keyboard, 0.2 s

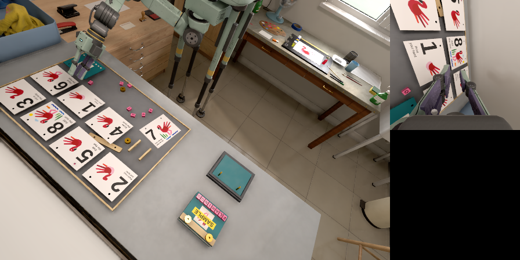R -324 607 609, -41 72 -56, -52 -69 -50, 21. Base. Camera 1554, 21 80 55, 97 -26 0

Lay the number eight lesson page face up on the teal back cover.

> a3 f1 s16 q4 j4
